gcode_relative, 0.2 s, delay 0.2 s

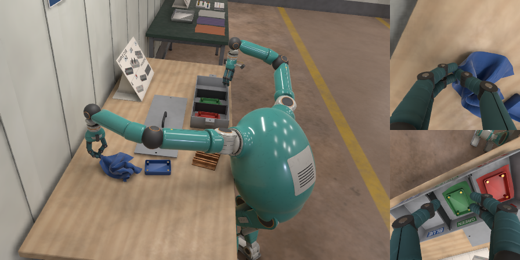R 497 -235 205, 0 0 -100, -38 93 0, 53, tips 0 -36 145, 12 35 147, -12 34 147. L 506 641 68, 0 0 -100, -18 -98 0, 0, tips 0 7 145, 12 -3 148, -12 -5 146. Base. Camera -617 1150 1087, 57 -58 -58, -67 -74 8

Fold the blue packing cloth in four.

T1 G91 G1 X4.9 Y3.8 Z0.0 A1.1 B-3.4 C-0.5 S59.6
T2 G91 G1 X-14.0 Y-2.3 Z23.8 A-0.3 B-4.1 C2.9 S0.0
